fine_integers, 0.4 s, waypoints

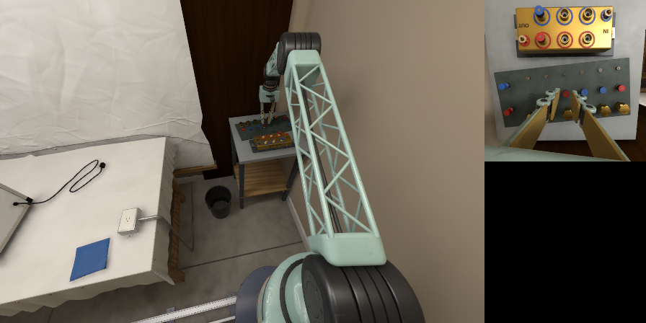R 1046 -190 75, -2 0 -100, 16 99 -1, 31. Camera 55 194 859, 63 -13 -77, -20 -98 0
104556,-18958,7480,-2476,-31124,60,3128

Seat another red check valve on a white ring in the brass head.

105048,-18757,4624,-2481,-31324,36,3128
